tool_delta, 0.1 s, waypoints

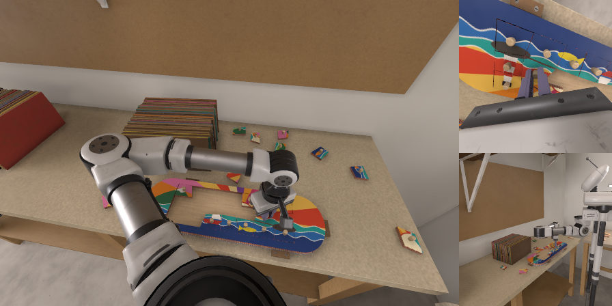R 115 555 262, 0 100 -1, -93 0 -37, 10. Base. Head -10 47. Camera 596, 0 73 68, 100 0 0

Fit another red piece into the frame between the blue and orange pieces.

R500500501500499500490 B500500500 E501500
